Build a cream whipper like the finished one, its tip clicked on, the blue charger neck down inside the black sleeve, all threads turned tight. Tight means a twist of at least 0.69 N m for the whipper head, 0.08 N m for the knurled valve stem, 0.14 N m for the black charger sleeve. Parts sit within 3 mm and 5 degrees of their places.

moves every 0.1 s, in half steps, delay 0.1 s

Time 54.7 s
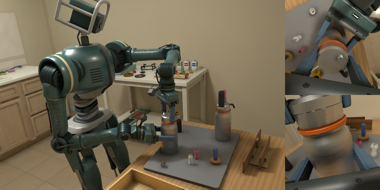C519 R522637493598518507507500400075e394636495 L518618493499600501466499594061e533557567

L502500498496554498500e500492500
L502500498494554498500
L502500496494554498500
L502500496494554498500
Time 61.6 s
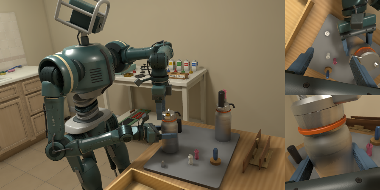C519 R522635497595518527528498404074e396634476 L510604470501600500514500599077e520550545

R500504518500498498500 L492566476500406502500
R500504510 L496568488500406500500
R500506502 L498570496502406500500
R500504500 L498570500502406500500
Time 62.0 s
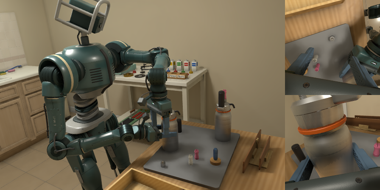C519 R522636501594518528529498404074e397634477 L507618464501600500446500584077e516557539

L500572500502406500500
L500572500500408502500
L500570500500412502500
R498502500500500500500 L500570500502416500500
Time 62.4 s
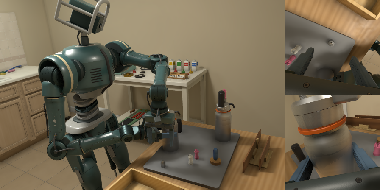C519 R523637501594517528529498404074e397634477 L507633464500600500404500529077e514565538

L500558500502442500500
L500544500500472500500
L500524500500488500500
hold
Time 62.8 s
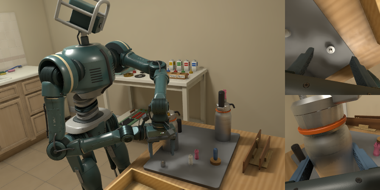C519 R522637501594517528529498404074e397634477 L507646464500600500401500485077e512572537

hold
R500502500502500502500 L502512504500502500463
L506526506
R500502502502498500500 L506532504498502500500
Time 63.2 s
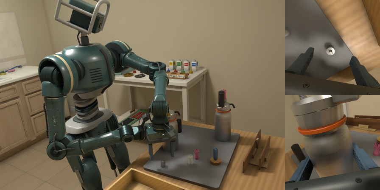C519 R522637501594517528529499404074e397634477 L507648465500600500401500484076e511573537

L502530502
L500528502500502498500
L500524500
hold
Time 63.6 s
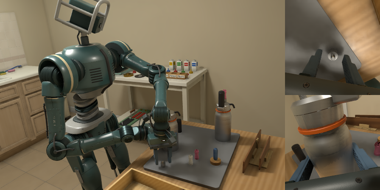C519 R522637501594517529530500404074e397634476 L508655465500600500401500485040e510577537

hold
L500500500
hold
L500500500500500500460
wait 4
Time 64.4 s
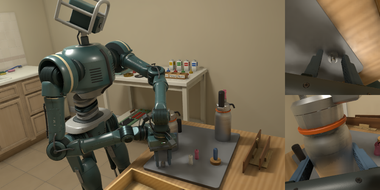C519 R522637501594517529530500404074e397634476 L508656465501600500401501485040e510578537

hold
hold
hold
L500498500
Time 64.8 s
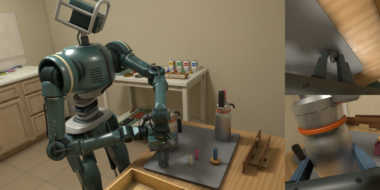C519 R522637501594517529530500404074e397634476 L508656465501600500401501485020e510578537

L500488500
L500476500
L500460502500498500500
L504444504500494502500
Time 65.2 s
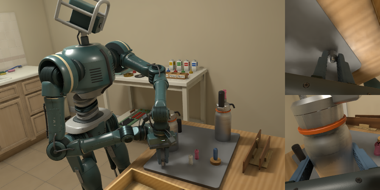C519 R522637501594517529530500404074e397634476 L508654465501600500401501485020e511577537

L514422512500486502500
L524406520500476500500
L530396527502472500500
L535392531502470500500
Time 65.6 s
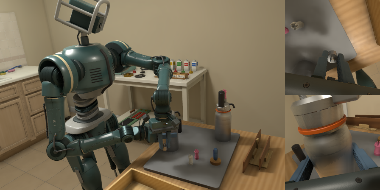C519 R522637501594517529530500404074e397634476 L512635468501600499404500472020e517567542

L535392533502470502500
L533394537502470502500
L529398545500468500500
L521406558500468500500
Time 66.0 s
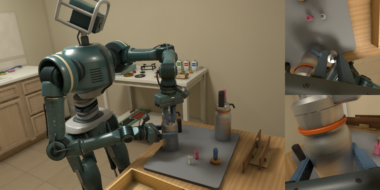C519 R522637501594517529530500404074e397634476 L519611476500600500413500450020e525554550

L501434578502470500500
L484468594502472500500
L482498594502474500500e529484583
L486516586502478502500
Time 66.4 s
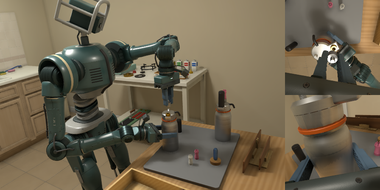C519 R522637501594517529530500404074e397634476 L519600494501600499427500431020e532545566

L495522564502486502500
L503520542
L502512520500498500500
hold
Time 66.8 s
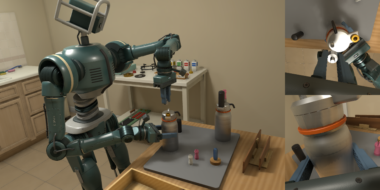C519 R522637501594517529530500404074e397634476 L518603507501600500434500425020e536545579

hold
hold
L506502496
L510504492
L512508492500500502500
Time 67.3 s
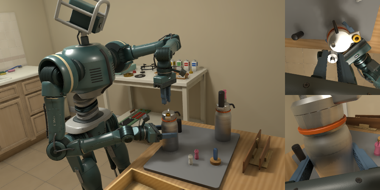C519 R522637501594517529530500404074e397634476 L518604506501600500434500425020e536546580

L510510494
L508512494
L506512496
L502512498
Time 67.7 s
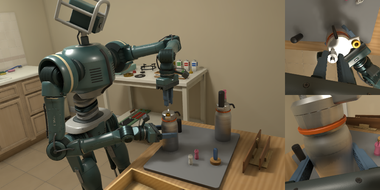C519 R522637501594517529530500404074e397634476 L520606505500600500434500425020e536547579

L500512500
L500512500
L500512500
L502516500
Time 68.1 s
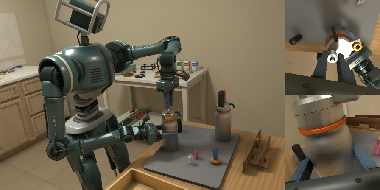C519 R522637501594517529530500404074e397634476 L521608505500600500434500425020e536548579

L502514500
L502510500
hold
R500500500500500502500
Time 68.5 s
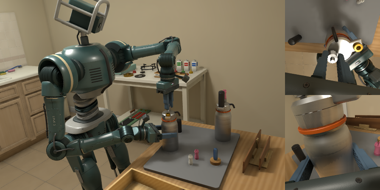C519 R522637501594516529529500404074e397634476 L520610505500600500434500425020e536549578

hold
hold
L502508500500548500500
L502506500498598498500
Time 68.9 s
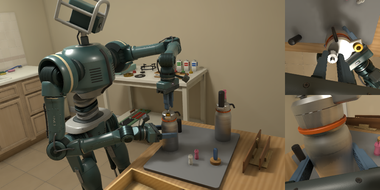C519 R522637501594517529529500404074e397634476 L520610505500600500430500428020e536549578

L502504498498616498500
L500502498498618498500e500500500
L500502498498620498500
L500502500498620498500
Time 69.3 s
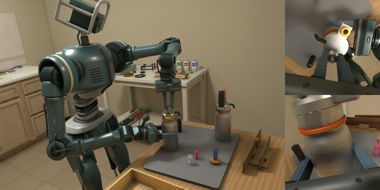C519 R522637501594517529529500404074e397634476 L520610504500600500400500507020e536550578

L500502500498618500500
L500502500496620500500
L500502500496618498500
L500502500496618498500
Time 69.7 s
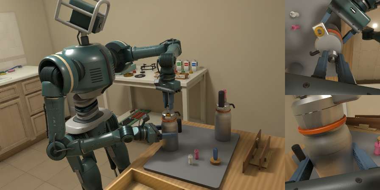C519 R522637501594517529529500404074e397634476 L520610505500600500443499582020e536552578

L500502500498618498500e500500500
L500502500498618498500
L500502502496618500500
L500502502496620500500
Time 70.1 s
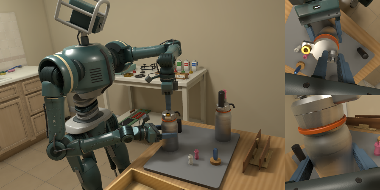C519 R522637501594517529529500404074e397634476 L520610505500600501528499596020e536553578

L500502502496620498500
L500502500498618498500
L500502500498618500500e500500500
L500502502498608500500
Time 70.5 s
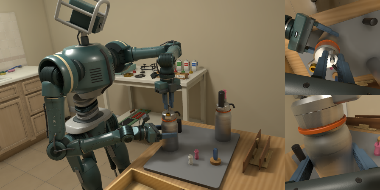C519 R522637501594517529529500404074e397634476 L520610505500600500592500538020e537554579

L500502502498568500500
L500502502500526500500
hold
hold
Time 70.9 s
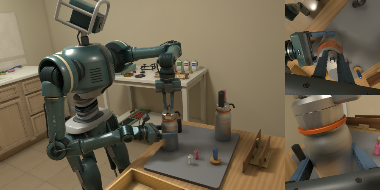C519 R522637501594517529529500404074e397634476 L520610505500600500600500497020e537554579

L500502500500498500510
hold
hold
L500498500
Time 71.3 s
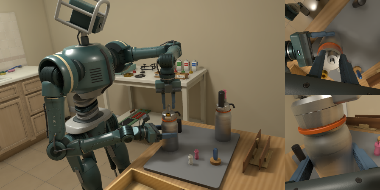C519 R522637501594517529529500404074e397634476 L520610505500600500600500497030e537555579

L500498500500492500500
L500498498502450502500
L500500498502406502500
L500500498502386500500
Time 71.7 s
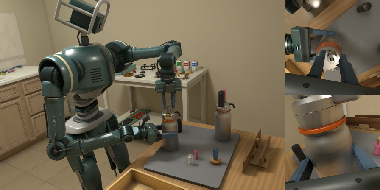C519 R522637501594517529529500404074e397634476 L520610505500600500597500523030e537554579

L500500500502382500500
L500500500502382502500
L500500500502380502500
L500500500502380500500e500490502
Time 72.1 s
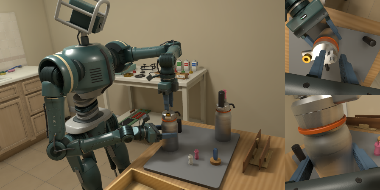C519 R522637501594517529529500404074e397634476 L520610505500600500543500590030e537554578

Re500502508 L500500500502382500500
L500500500502382502500
L500500500502382502500
L500498500502380500500
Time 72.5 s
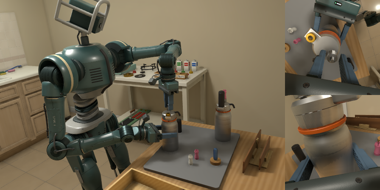C519 R522637501594517529529500404074e397634477 L520610505500600500467500594030e537553578

L498500500502380500500e498486498
L500500500502382502500
L500500500502382502500
L500500500502382500500
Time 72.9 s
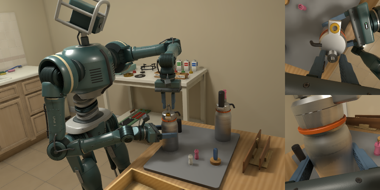C519 R522637501594517529529500404074e397634477 L520610505500600500402500521030e536551578

L498500500502382500500
L500500500502382502500
L500500500502382502500
L500500500502382500500
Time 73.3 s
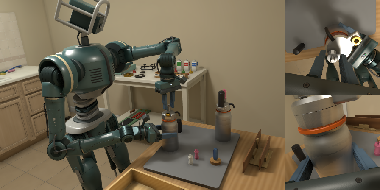C519 R522637501594517529529500404074e397634477 L520610505500600500422500437030e536550578

L500500500502382500500
L500500500502380502500
L500500500502390502500
L500500500502430500500
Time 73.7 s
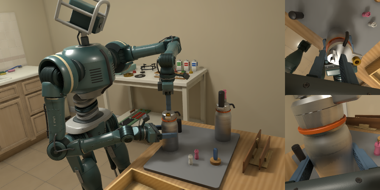C519 R522637501594517529529500404074e397634477 L520610505500600500500500400030e536548578

hold
hold
hold
L500500500500500500470
hold
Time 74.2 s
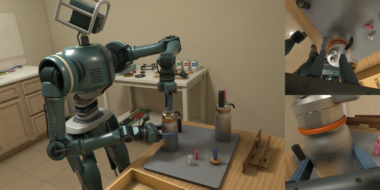C519 R522637501594517529529500404074e397634477 L520610505500600500520500402030e536548578

hold
hold
L500500500498528500500
L500500500498574500500e500498500
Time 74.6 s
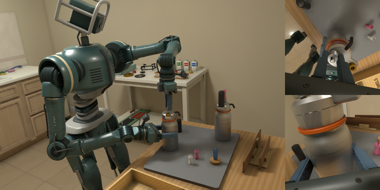C519 R522637501594517529529500404074e397634477 L520610505500600500521500402020e536548578

L500500500498608500500
L500500500498618498500
L500500500496620498500
L500500500496618500500
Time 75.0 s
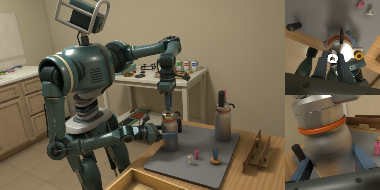C519 R522637501594517529529500404074e397634477 L520610505500600501452501412020e536548578

L500500500498618500500
L500500500498618500500
L500500500496618500500e500500500
L500500500496620500500
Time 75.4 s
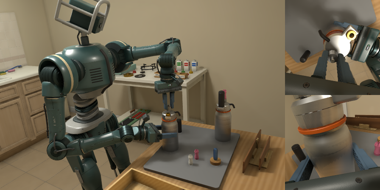C519 R522637501594517529529500404074e397634477 L520610505500600501402500482020e536551578

L500500500498620500500
L500500500498618498500
L500500500496618498500
L500500500498618500500
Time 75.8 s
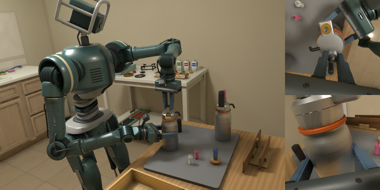C519 R522637501594517529529500404074e397634477 L520610505500600500425500566020e536552578

L500500500498618500500
L500500500498620498500e500502500
L500500500496620498500
L500500500496618500500
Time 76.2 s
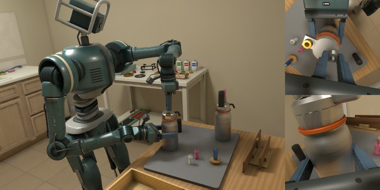C519 R522637501594517529529500404074e397634477 L520610505500600501505499600020e536553578

L500500500498618500500
L500500500498620500500e500502500
L500500500496620500500
L500500500496618500500
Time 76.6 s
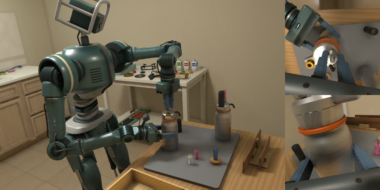C519 R522637501594517529529500404074e397634477 L520610505500600501582499558020e537554578

L500500500498590500500
L500500500500544500500
hold
hold
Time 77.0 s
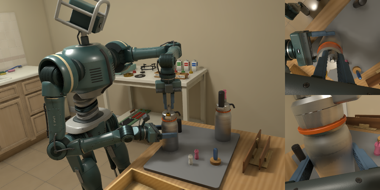C519 R523637501594517529529500404074e397634477 L520610505500600500600500498020e537555578

L500500502500500500510
hold
L500500500
hold
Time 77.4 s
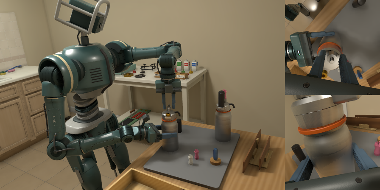C519 R522637501594517529529500404074e397634477 L520610505500600500600500497030e537555578

L500500500500490500500
L500500500500450500500e500492502
L500500500500406500500
L498500500502386502500
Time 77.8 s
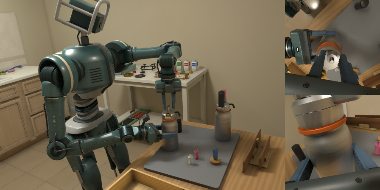C519 R522637501594517529529500404074e397634477 L520610505500600500599500513030e537555579

L500500500502380502500
L500500498502382502500
L500500498502382502500
L500500500502380500500
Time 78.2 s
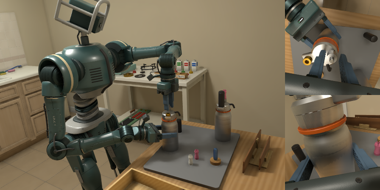C519 R522637501594517529529500404074e397634477 L520610505500600500553500585030e537554579

L500500500502382500500e500492502
L500500500502382502500
L500500500502382502500
L500500500502382500500
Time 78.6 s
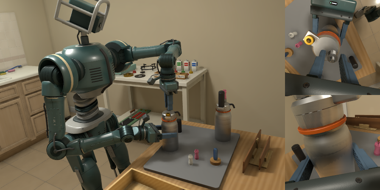C519 R522637501594517529529500404074e397633477 L520610505500600500467500594030e537553578

L500500500502380500500
L500500500502380502500e498486498
L500500500502382502500
L498500500502382502500
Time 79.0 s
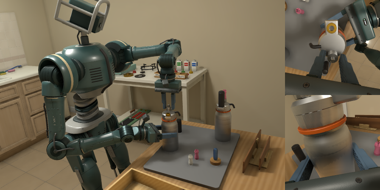C519 R522637501594517529529500404074e397634477 L520610505500600500405500532030e536551578

L498500500502382500500
L500500500502382500500
L500500500502382502500
L500500500502382502500
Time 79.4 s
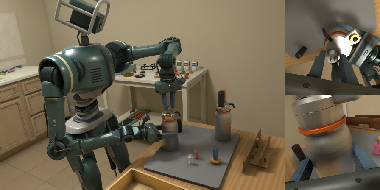C519 R522637501594517529529500404074e397634477 L520610505500600500416500446030e536550578

L500500500502380502500
L500500500502382500500
L500500500502390500500
L500500500502430500500
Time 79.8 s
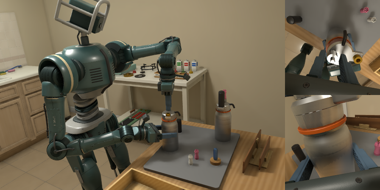C519 R522637501594517529529500404074e397634477 L520610505500600500490500401030e536549578

hold
hold
hold
L500498500500500500470
hold
